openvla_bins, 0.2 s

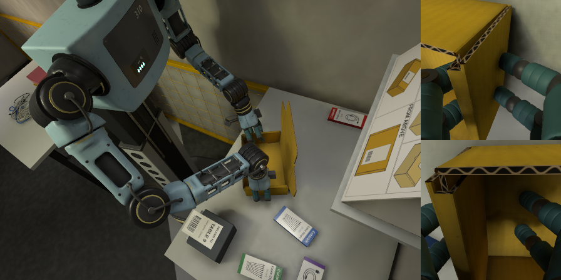R 184 172 852, 30 55 78, 7 -83 56, 49, tips 18 -32 131, 19 33 131, -19 32 131, -19 -32 131. L 184 -4 944, 45 75 49, 13 -60 79, 5, tips 18 13 128, 19 -8 128, -19 -11 128, -19 9 128. Base. Camera 854, -22 -52 -82

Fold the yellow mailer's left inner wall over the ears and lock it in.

128 128 128 128 128 128 123 128 128 128 128 128 128 128 128 128 128 128 128 128 129 128 133 127 126 0 128 127 128 128 130 126 128 130 125 128 127 127 128 128 128
